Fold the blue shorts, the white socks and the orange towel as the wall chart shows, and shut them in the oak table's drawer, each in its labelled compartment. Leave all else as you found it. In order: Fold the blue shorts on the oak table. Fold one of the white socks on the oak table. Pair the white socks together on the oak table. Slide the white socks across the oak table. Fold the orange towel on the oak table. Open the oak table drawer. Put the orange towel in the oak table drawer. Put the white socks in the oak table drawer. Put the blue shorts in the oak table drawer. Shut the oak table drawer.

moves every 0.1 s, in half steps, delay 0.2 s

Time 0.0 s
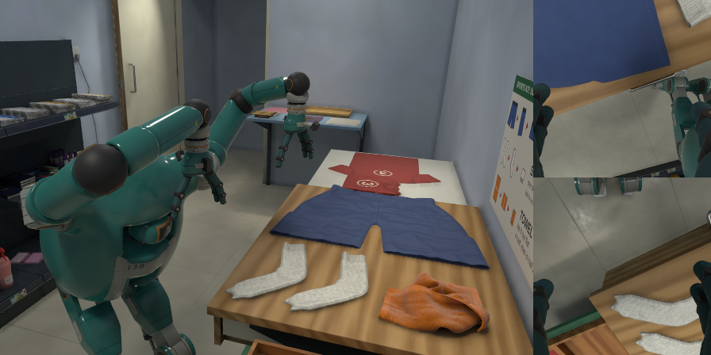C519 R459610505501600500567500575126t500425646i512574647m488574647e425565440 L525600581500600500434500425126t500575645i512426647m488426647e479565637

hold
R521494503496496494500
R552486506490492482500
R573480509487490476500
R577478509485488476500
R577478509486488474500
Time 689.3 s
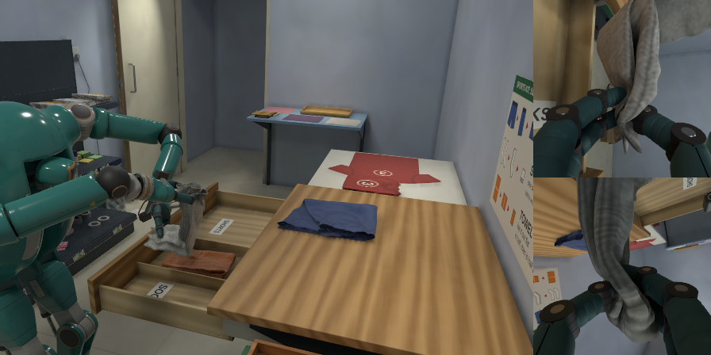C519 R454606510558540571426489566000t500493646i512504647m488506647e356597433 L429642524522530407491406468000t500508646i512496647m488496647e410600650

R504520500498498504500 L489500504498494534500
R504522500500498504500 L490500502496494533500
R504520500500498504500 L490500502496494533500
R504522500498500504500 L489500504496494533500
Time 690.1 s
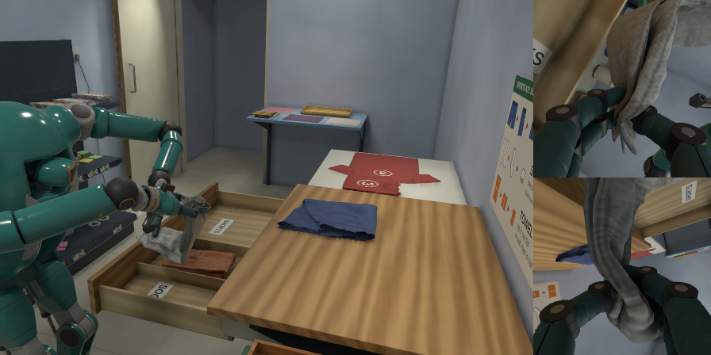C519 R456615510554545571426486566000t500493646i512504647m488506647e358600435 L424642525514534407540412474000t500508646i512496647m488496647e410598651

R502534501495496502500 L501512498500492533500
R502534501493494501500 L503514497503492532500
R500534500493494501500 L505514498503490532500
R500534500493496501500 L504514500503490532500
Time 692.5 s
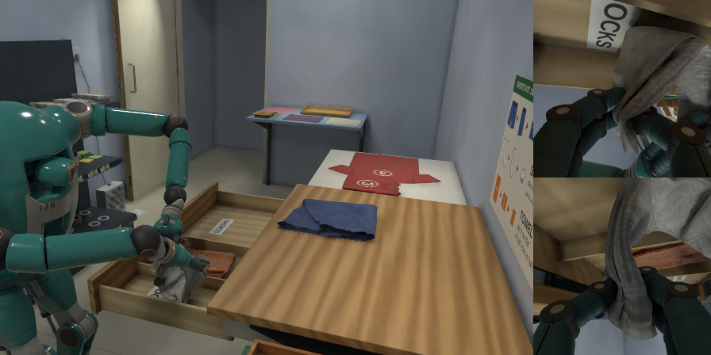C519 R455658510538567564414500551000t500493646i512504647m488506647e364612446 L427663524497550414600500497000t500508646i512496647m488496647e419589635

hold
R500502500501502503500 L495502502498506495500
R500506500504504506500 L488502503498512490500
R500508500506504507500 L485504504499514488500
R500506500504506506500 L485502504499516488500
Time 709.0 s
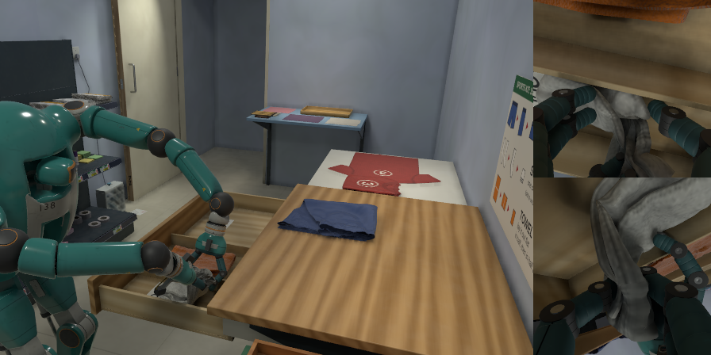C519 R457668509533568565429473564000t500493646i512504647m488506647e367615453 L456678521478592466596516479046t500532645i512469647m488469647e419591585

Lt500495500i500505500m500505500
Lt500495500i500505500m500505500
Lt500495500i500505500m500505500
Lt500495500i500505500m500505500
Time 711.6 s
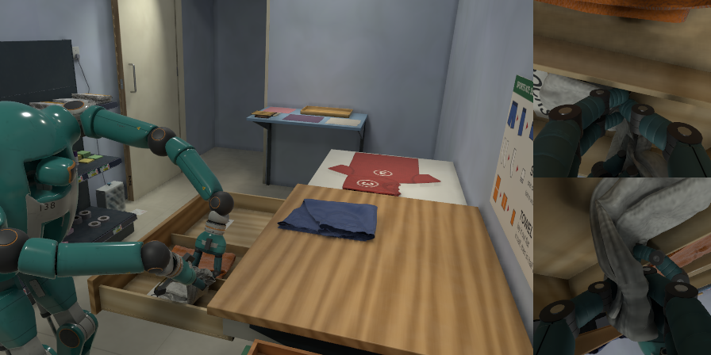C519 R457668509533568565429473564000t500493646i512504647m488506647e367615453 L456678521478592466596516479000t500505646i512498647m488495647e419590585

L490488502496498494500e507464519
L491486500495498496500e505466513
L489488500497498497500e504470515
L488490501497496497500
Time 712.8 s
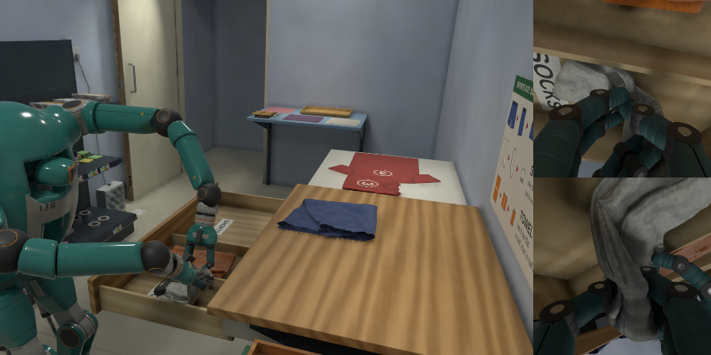C519 R457668509533568565429473564000t500493646i512504647m488506647e367615452 L452673522486591461598507481000t500505646i512498647m488495647e422576593

L480502500496496494500
L480502500496496494500
L480502500496498494500
L485506500495498496500
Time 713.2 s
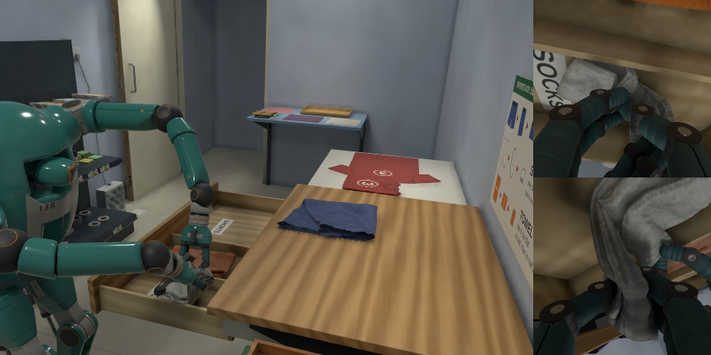C519 R457668509533568565429473564000t500493646i512504647m488506647e367615452 L448673521491590458599503484000t500505646i512498647m488495647e422572595

L487506499495498496500
L489510500497498497500
L489510500497498497500
L489510500497498497500
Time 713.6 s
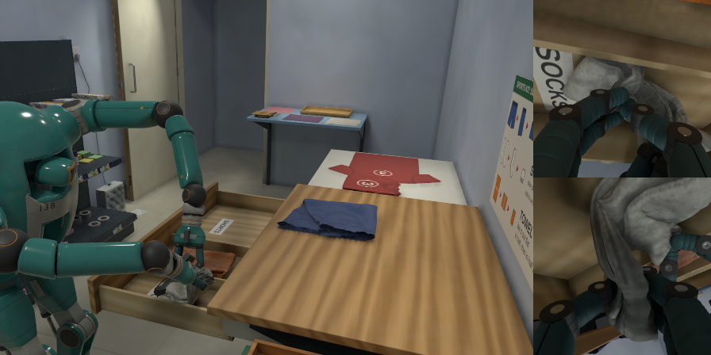C519 R457668509533568565429473564000t500493646i512504647m488506647e367616452 L445674521495589455599498486000t500505646i512498647m488495647e422570596

L489508500498498495500
L489510500498496495500
L487510499497498497500
hold
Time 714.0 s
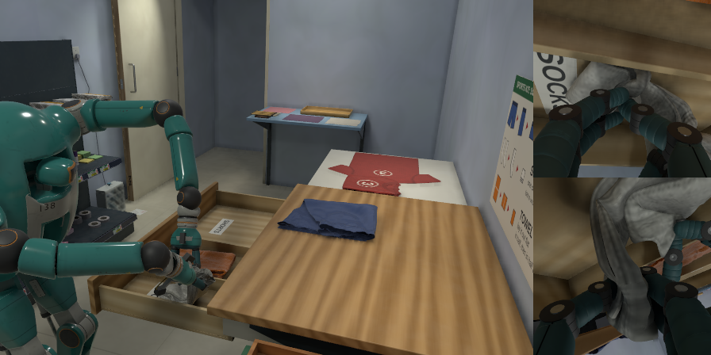C519 R457668509533568565429473564000t500493646i512504647m488506647e367615452 L443676521499589454599495487000t500505646i512498647m488495647e422569595

hold
hold
hold
Lt500477486i500518490m500519490
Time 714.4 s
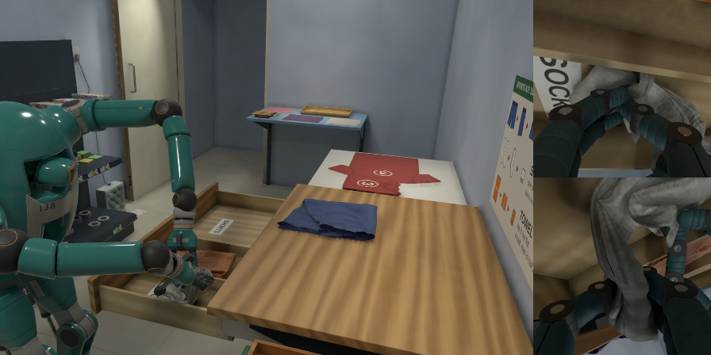C519 R457668509533568565429473564000t500493646i512504647m488506647e367615452 L441677521500588453599493488000t500505646i512498647m488495647e422569595

Lt500491493i500504495m500507495
Lt500508499i500489499m500492499
Lt500514500i500483500m500487500
Lt500516501i500482501m500486500
Lt500510501i500490501m500492501
Lt500503500i500497500m500497500
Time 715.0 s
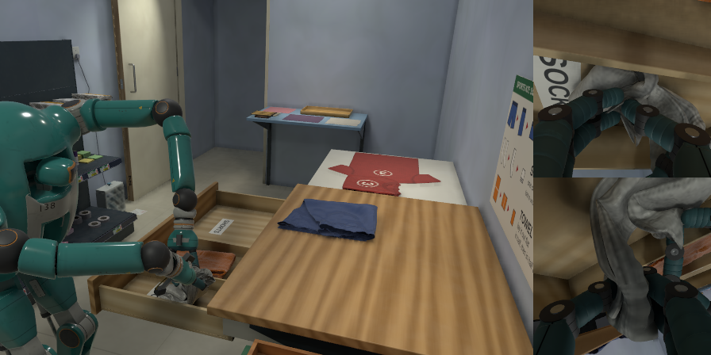C519 R457668509533568565429473564000t500493646i512504647m488506647e367615452 L442677521500588453599493488005t500511645i512490646m488489646e422569595

hold
hold
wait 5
L499496502
L499490506
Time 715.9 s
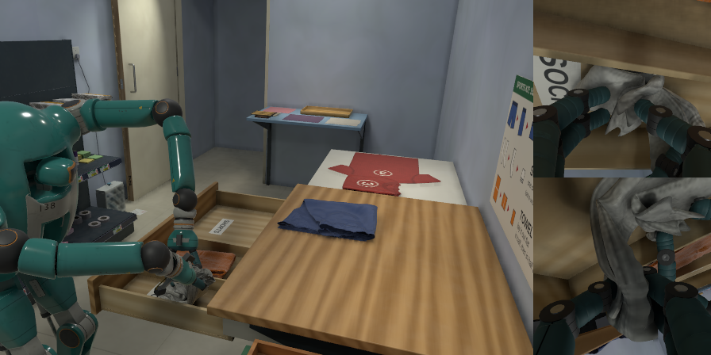C519 R457668509533568565429473564000t500493646i512504647m488506647e367615452 L442677521500588453599493488022t500520645i512481646m488481647e422569595

L500484509
L500482511
L498482510
L500482509
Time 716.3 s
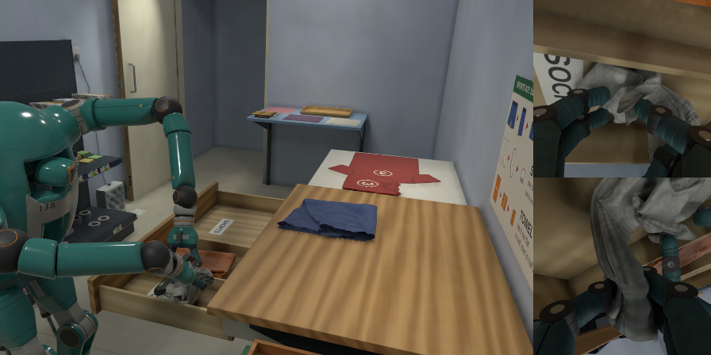C519 R457668509533568565429473564000t500493646i512504647m488506647e367615452 L441675522500588453599493488022t500520645i512481646m488481647e422567596

L500482509
L500482509
L499478513500494504500
L496474518501482513500
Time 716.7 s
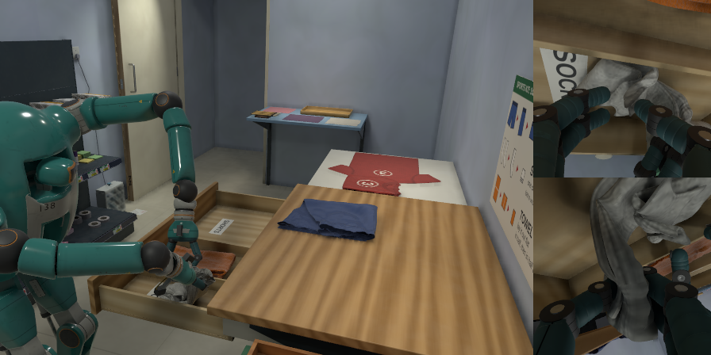C519 R457668509533568565429473564000t500493646i512504647m488506647e367615452 L441671524500588453599493488022t500520645i512481646m488481647e421563598

L496470523500474520500
L496468524501474522500
L496466523501474522500
L496466523501472522500
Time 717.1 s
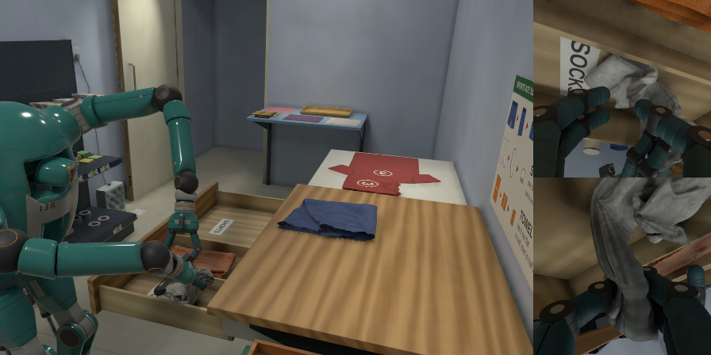C519 R457668509533568565429473564000t500493646i512504647m488506647e367615452 L441665528498588453600503502022t500520645i512481646m488481647e421558602

L496468523501472522500
L496468524501474522500
L496468524501474522500
L496468523501474522500
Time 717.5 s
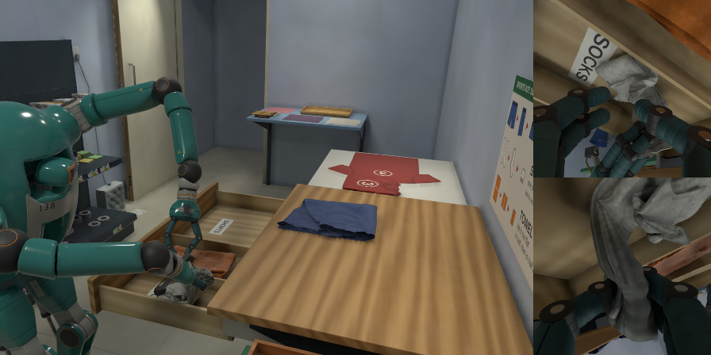C519 R457668509533568565429473564000t500493646i512504647m488506647e367615452 L440658533493588452596519522022t500520645i512481646m488481647e420553608

L497476516501480518500
L499488508
hold
L500500500500500500500
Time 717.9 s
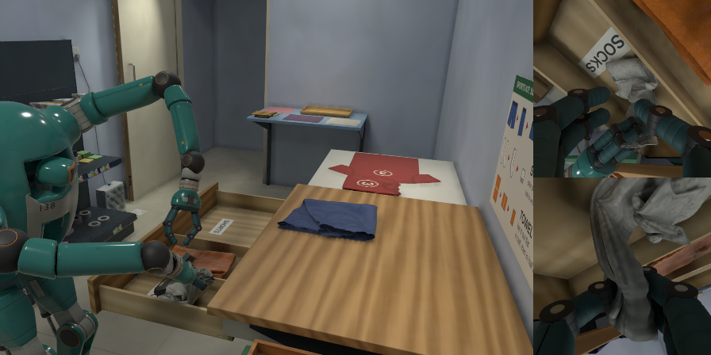C519 R457668509533568565429473564000t500493646i512504647m488506647e367615452 L439652537489587451587532537022t500520645i512481646m488481647e418549613

hold
R497498501497496497500 L502500501t500509500i500491500m500491500
R494494504494490489500e492494488 L505498502t500517500i500483500m500483500
R489492504491488481500 L506498505503500499500t500524500i500476500m500476500
R487492505490486478500 L506498505t500522500i500478500m500478500
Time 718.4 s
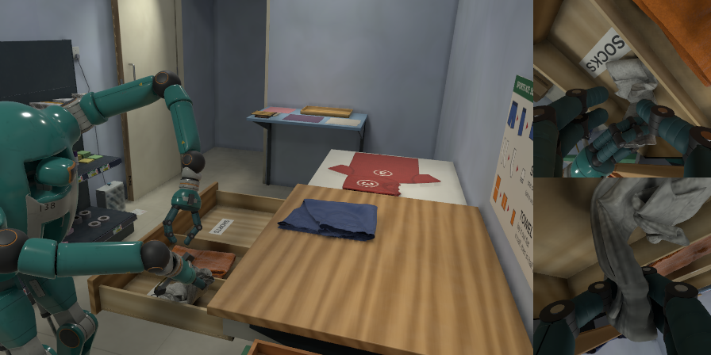C519 R457668510533568565427475563000t500493646i512504647m488506647e367615452 L439652538489587451587532538031t500525645i512477647m488477647e418549613

R487494505490484478500 L505498502i500485500
R489494506490484478500 L505498504
R489494506491486481500 L506498505503500499500
R489496506490486482500 L506496505
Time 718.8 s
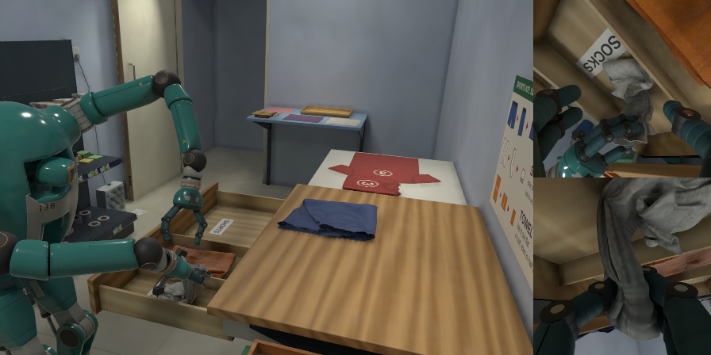C519 R455666511537567564417492556000t500493646i512504647m488506647e364615448 L441651539489587452587531538079t500549646i512453647m488453647e418548613

R489498506490486484500 L505496502m500499500
R487500505491488485500 L505498504502500501500
R489500506492488483500 L505500504
R489502506490486482500
